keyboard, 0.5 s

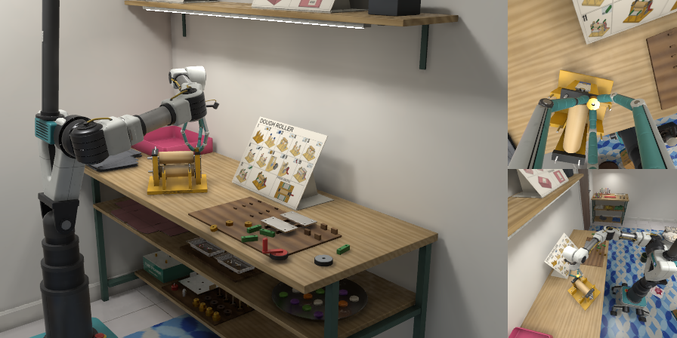R -234 692 2537, -1 100 0, -22 0 -98, 19, tips 0 -14 200, 15 8 199, -14 10 199. Base. Camera 1663, 0 29 96, 100 1 0

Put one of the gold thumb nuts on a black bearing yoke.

> s2 e60 x15
